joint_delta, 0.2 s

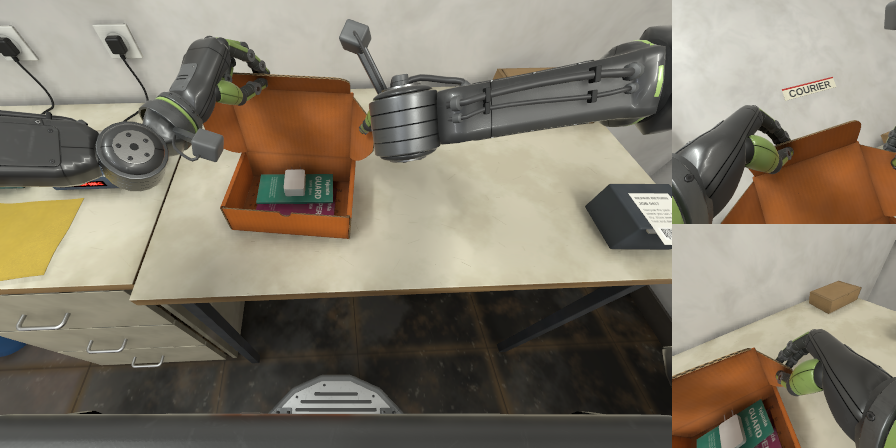R joints 107 28 -106 119 45 -85 158, 526 -52 189, 49 44 -75, 68 -73 2, 4, tips 14 42 123, 25 61 126, 4 61 125, -10 43 56, -22 41 51. L joints 118 54 -132 126 150 49 -34, 544 118 266, 69 -52 -50, -58 2 -82, 0, tips 16 -40 123, 20 -52 124, 6 -51 124, -10 -43 56, -22 -42 51. Torso joints 407. Base. Head 0 55. Camera 95 1 515, 57 0 -82, 0 -100 0

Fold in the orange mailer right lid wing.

R503479500501508492513515t500489501i499505499m500508500r500498504l500498503 L499498501499501501500500t501471485i499515493m498515490r500500500l501500500 B500500500 E499499
